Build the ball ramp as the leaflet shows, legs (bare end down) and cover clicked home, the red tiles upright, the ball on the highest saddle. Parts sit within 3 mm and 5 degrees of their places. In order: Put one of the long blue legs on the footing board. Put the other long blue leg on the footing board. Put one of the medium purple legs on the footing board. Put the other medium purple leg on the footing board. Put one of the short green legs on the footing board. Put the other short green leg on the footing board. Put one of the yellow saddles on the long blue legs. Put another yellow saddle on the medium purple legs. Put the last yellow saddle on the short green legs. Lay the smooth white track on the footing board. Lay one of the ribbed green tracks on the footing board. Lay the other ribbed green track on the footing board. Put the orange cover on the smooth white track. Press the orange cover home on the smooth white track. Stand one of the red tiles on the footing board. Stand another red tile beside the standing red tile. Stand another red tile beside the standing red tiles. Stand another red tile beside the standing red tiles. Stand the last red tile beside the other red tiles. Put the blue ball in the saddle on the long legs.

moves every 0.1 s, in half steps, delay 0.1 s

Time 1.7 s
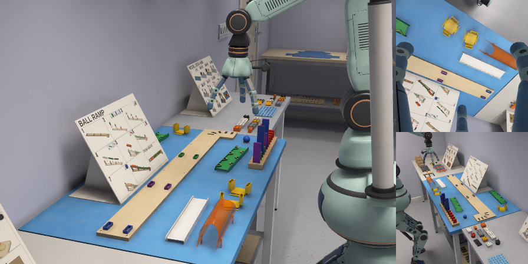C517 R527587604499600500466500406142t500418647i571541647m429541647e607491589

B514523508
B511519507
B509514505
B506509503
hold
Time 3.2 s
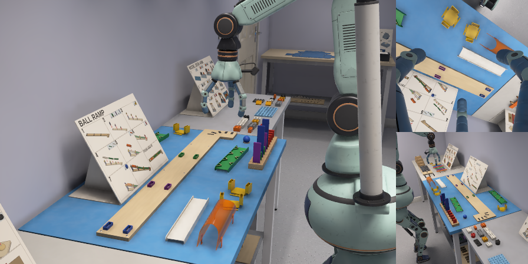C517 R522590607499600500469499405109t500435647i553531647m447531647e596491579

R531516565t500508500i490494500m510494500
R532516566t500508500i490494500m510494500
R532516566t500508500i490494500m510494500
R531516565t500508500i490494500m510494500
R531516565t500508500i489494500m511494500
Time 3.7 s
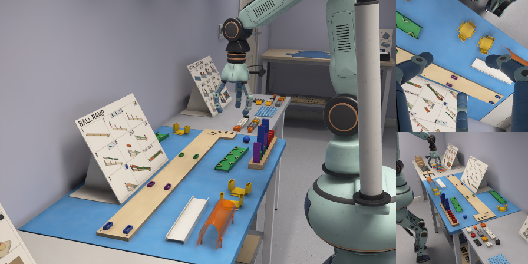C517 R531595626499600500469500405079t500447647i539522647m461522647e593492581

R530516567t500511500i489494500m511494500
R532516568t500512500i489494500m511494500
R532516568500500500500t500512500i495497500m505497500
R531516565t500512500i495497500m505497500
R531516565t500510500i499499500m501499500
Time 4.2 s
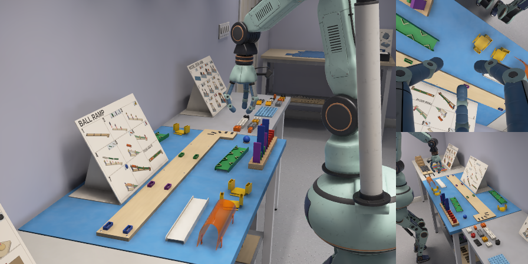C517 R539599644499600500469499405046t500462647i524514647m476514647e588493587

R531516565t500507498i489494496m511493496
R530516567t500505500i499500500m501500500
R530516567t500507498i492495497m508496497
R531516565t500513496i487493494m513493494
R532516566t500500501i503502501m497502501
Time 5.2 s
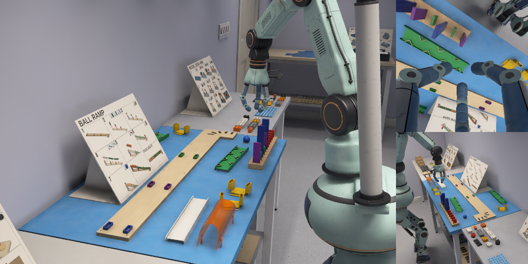C517 R556608681499600500469499405033t500475647i521512646m479512646e582501611

R531516565
R530516567
R532516568
R531516565
R531518565
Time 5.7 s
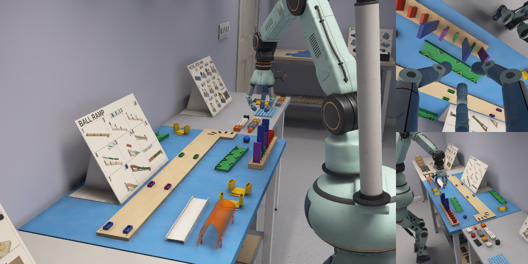C517 R564612699499600500469499405034t500475647i521513647m479513647e583509625

R531516565
R527514558
R522512549
R517508534
R512506524
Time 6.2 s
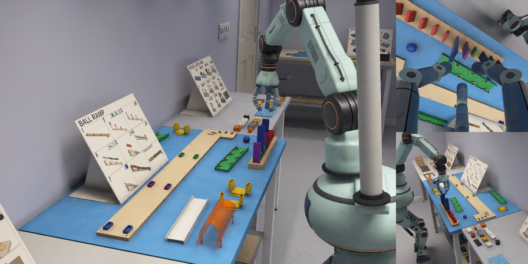C517 R571616715500600500469499405034t500475647i521513647m479513647e585518638

hold
R500500504
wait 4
R498500499
hold
hold
hold
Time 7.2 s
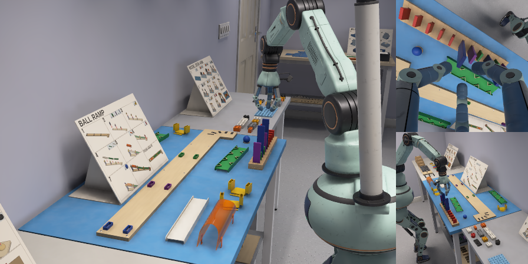C517 R573617719500600500469500405034t500475647i521513647m479513647e585520640

R497524497
R496546494503500499500
R495552496
R498546499
R500540500
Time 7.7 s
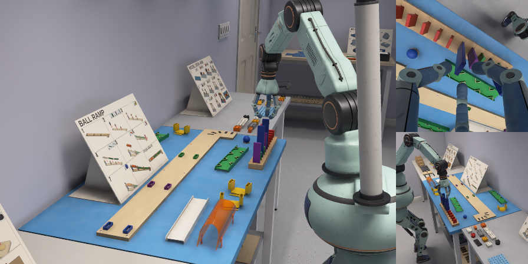C517 R572626718500600501469501405034t500475647i521513647m479513647e584522642

R500534500
R501520498
hold
hold
Rt500505500i496497500m504497500
hold
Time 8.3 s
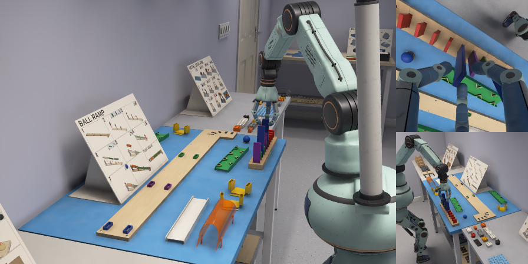C517 R572632718500600501469501405034t500475647i521513647m479513647e584525644

Rt500505500i496497500m504497500
Rt500505500i495497500m505497500
Rt500505500i495498500m505498500
Rt500505500i495498500m505498500
Rt500505500i495497500m505497500
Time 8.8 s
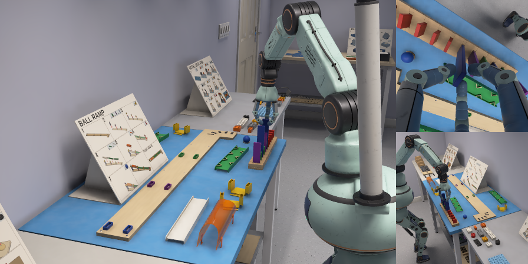C517 R572632718500600501469501405020t500482647i516509647m485509647e584525644

Rt500505500i495497500m505497500
Rt500505500i495497500m505497500
Rt500500499i495497499m500499499
Ri494496499
Ri494495499
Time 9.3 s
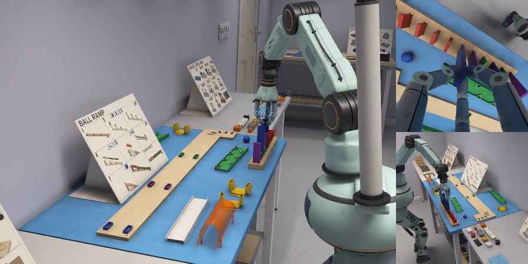C517 R572631718500600501469501405010t500486648i510507648m490507648e584525644

Rt500514494i488492492m514492492
Rt500525487i478486481m526485482
Rt500531480i471481471m532481473
Rt500529481i472480472m528481475
hold
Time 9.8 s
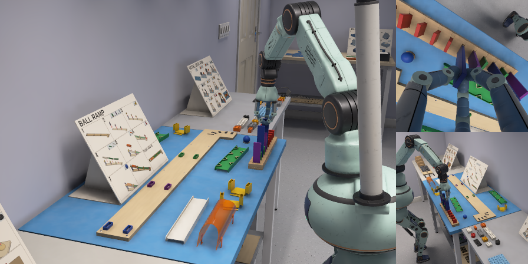C517 R572632718500600501469501405002t500488646i505505646m495505644e584525644

Ri473480473m528481474
Rt500527482
R500496500
R500480500
R500458500
R496432499
R493412495500502500500i471481471
R487402489500504500500
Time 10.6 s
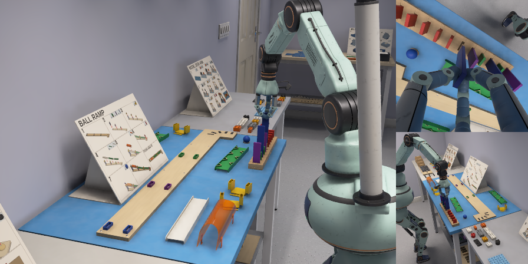C517 R572623718500600502469501405002t500488646i505505646m495505644e584521641

R479406481500506500500
R458428465498510499500t500528482
R437458446498516499500
R425486433500520500500
R424502430500522500500
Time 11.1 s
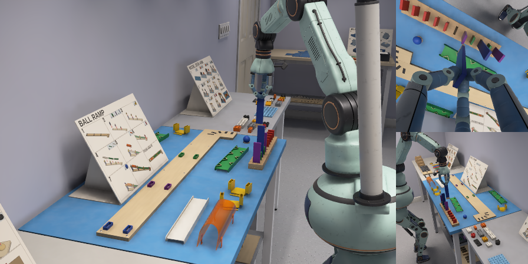C517 R563602710500600502461502408002t500488646i505505646m495506644e582512629

R425510428498522499500
R425512426499522502500
R428512425499520502500
R428510425500520500500
R426512424500522500500
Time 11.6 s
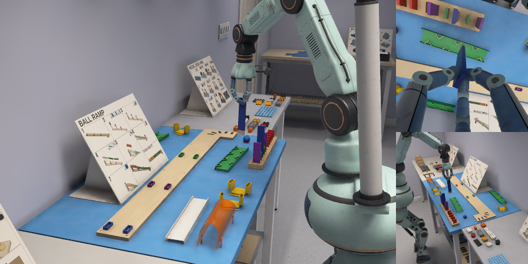C517 R542604690500600502443502418002t500488646i505505646m495506644e576506617

R429512423499522502500
R431512422499522502500
R432512420499524502500
R432512420497524501500
R433510418499522502500
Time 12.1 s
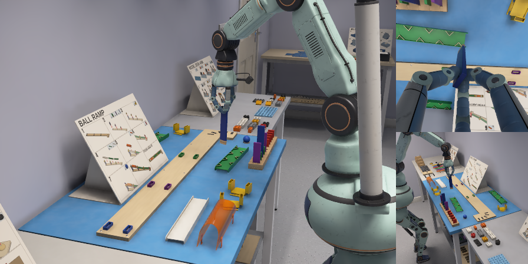C517 R523608668500600503427502432002t500488646i505505646m495506644e571504608

R433512418499522502500
R435512417499522502500
R435512417500524500500
R437512420500524500500
R437512418499522502500
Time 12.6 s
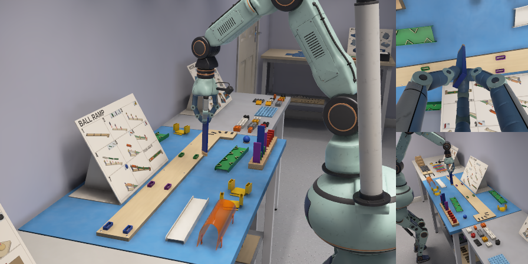C517 R505611645500600503414502450002t500488646i505505646m495506644e565504600

R437512418499522502500
R436512415497524501500
R438514416497524501500
R437512418499522502500
R437514418499522502500
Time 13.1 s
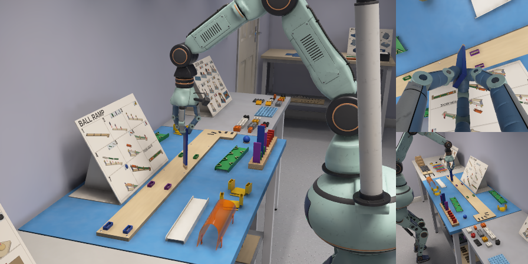C517 R488614622500600502405501470002t500488646i505505646m495506644e557507594

R436512415499522502500
R436512415499522502500
R437512418499524502500
R435514417499524502500
R435514417499522502500
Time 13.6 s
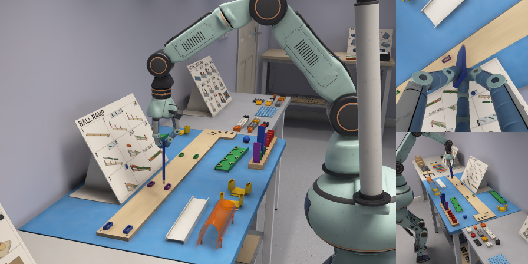C517 R471618600500600502400500491002t500488646i505505646m495506644e546514587

R437512418499522502500
R437512418499522502500
R434514417501524503500
R433514418501524503500
R437512420499522502500
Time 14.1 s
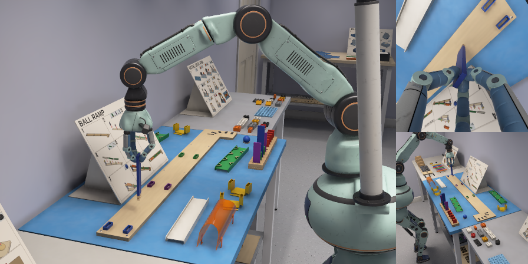C517 R453621576500600503401500513002t500488646i505505646m495506644e534526577

R439512425499520502500
R444512434499518502500
R459510450499514502500
R472506466499510502500
R486502482
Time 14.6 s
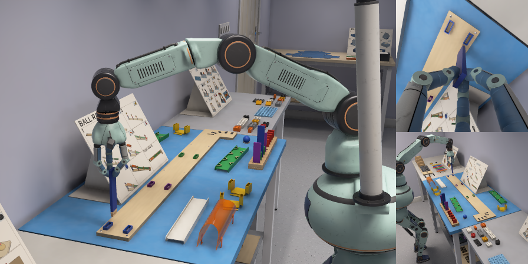C517 R438624558500600503405499530002t500488646i505505646m495506644e523544567

R491500490499502502500
hold
hold
hold
R495512496496498499500
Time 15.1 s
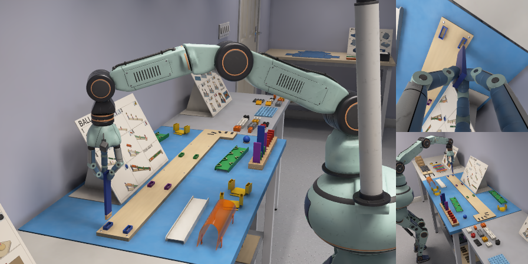C517 R436624555499600502406498533002t500488646i505505646m495506644e521548566

R492522493493498495500
R493526495
R496520499
R500518500
R500518500
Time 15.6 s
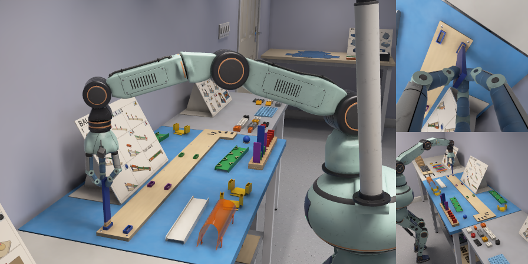C517 R435629554501600500405501532002t500488646i505505646m495506644e519553566

R500520500
R500522500
hold
Ri472481472
R500512500
R500504500
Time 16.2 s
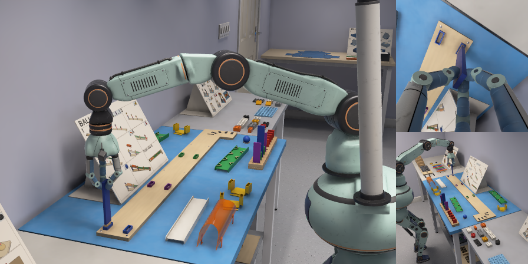C517 R435631554501600499405501532001t500489646i504505645m495506644e519554566

R500496500
R500492500
R500492500
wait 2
Rt500515492i484489488m516490489
Rt500500499i499500500m501500500
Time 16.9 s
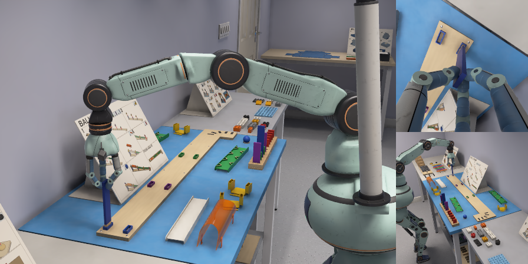C517 R435631554501600500405501532002t500488646i505505645m495506644e519554566

Rt500498500i502501500m498501500
R500494500t500496500i503502500m497502500
Rt500491499i511505499m491504500
Rt500489499i512505500m490504501
Rt500493500m490504502
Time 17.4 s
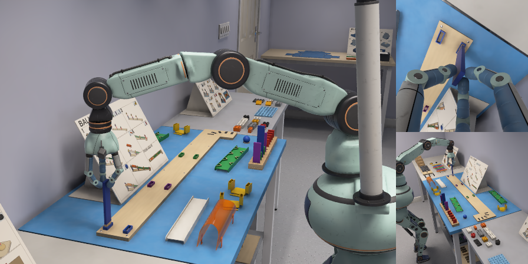C517 R435630554501600499405501532016t500481646i511509646m489509645e519553566

Rt500498501i506502501
Rm496501501
hold
Rt500501500i501500500
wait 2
R500480500t500498500i502501500m498501500
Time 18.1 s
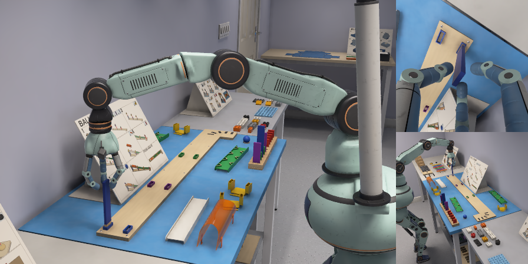C517 R435630554501600500405501532030t500477647i520512647m480511647e519553566

R503458503500498500500
R518446520500492500500i502501500m498501500
R538448540500486500500
R558464561500480500500
R570486574500476500500
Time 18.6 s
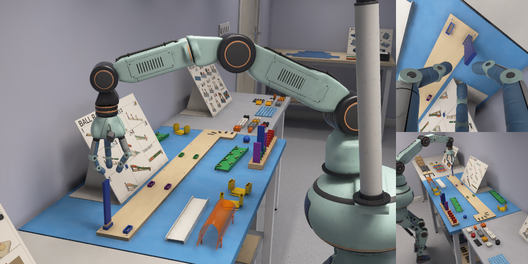C517 R441619560501600500403501525034t500475647i522513647m478513647e523543568

R574498580499476497500
R575500578499474497500
R575500578500474500500
R575500578500474500500
R575502578501474498500
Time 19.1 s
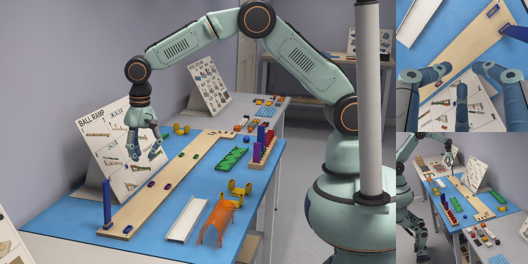C517 R461618581500600499400500501034t500475647i522513647m478513647e538521579

R574502580501474498500
R574502580501474498500
R573502577501474498500
R573502577500474500500
R575500578500476500500
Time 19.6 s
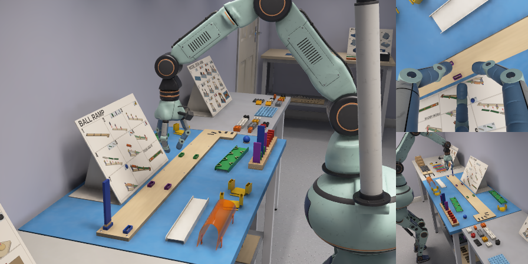C517 R481619603501600500403500476034t500475647i522513647m478513647e550511588

R575500578503474499500
R573502577503474499500
R574502580501474498500
R574502580500474500500
R573502577500474500500
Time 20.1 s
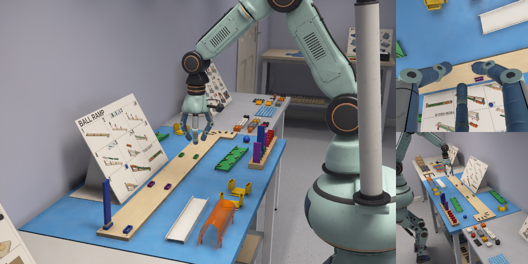C517 R501620625500600500412500453034t500475647i522513647m478513647e562505594

R573502577501474498500
R573502577503474499500
R573502577503474499500
R573502577501474498500
R572502579500474500500
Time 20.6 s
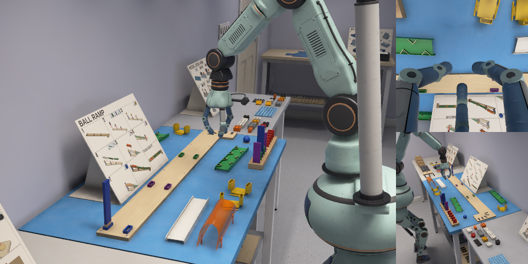C517 R521620647500600501426500433034t500475647i522513647m478513647e569502600

R574504580500474500500
R573504577503476499500
R572502579503474499500
R572502579503474499500
R574502580503474499500
